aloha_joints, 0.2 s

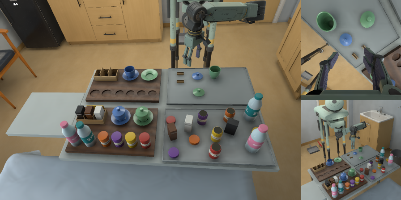R joints -66 106 64 119 62 103 -112, 595 17 140, 0 -1 -100, 80 -61 0, 72. Torso joints 553. Base. Camera 1445 16 804, -63 -19 -76, -18 98 -10
[-1.160, 1.855, 1.121, 2.075, 1.091, 1.798, -1.958, 0.60, 0.553, 0.000, 0.000, 0.000]

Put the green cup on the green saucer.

[-1.300, 1.863, 1.124, 2.064, 1.090, 1.803, -1.808, 0.60, 0.553, 0.000, 0.000, 0.000]
